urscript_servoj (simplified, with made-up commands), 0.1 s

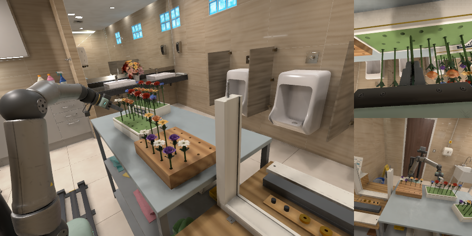R joints -50 12 13 89 -55 62 81, 445 417 304, 78 1 -62, -2 100 0, 5. Torso joints 255. Base. Camera 195 -524 566, 52 78 -35, 81 -58 -10
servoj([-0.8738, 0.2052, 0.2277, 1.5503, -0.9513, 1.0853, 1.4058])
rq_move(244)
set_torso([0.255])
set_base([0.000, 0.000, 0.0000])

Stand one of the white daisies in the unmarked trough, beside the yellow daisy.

servoj([-0.9681, 0.3196, 0.1868, 1.4008, -0.9735, 1.1242, 1.4104])
rq_move(255)
